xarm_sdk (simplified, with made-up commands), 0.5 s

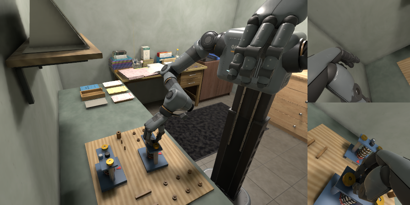R 527 -159 148, 1 2 -100, 95 -32 0, 7, tips 17 38 121, 25 64 124, 6 59 122, -14 43 56. L 581 177 586, -1 0 -100, -100 -1 1, 96, tips 17 13 122, 29 -106 123, 6 -107 125, -18 -107 121. Base. Camera 917 284 674, -57 -66 -48, -76 65 1
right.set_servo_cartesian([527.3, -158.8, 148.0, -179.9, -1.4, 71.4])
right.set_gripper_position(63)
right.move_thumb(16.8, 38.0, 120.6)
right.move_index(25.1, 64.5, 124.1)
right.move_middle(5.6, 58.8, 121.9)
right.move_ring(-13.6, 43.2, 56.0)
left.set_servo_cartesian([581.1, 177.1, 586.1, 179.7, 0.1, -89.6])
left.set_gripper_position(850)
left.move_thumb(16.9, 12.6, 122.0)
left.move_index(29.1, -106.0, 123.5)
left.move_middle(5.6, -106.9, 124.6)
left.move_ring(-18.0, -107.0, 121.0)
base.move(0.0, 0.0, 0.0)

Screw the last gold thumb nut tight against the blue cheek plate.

right.set_servo_cartesian([522.1, -152.7, 149.1, -180.0, -1.0, 42.3])
right.set_gripper_position(36)
right.move_thumb(17.0, 36.2, 122.3)
right.move_index(24.8, 59.7, 124.3)
right.move_middle(5.6, 59.4, 123.4)
right.move_ring(-13.6, 42.2, 58.0)
left.set_servo_cartesian([579.3, 181.0, 585.9, 179.7, 0.0, -89.6])
base.move(-0.1, 0.0, 0.1)
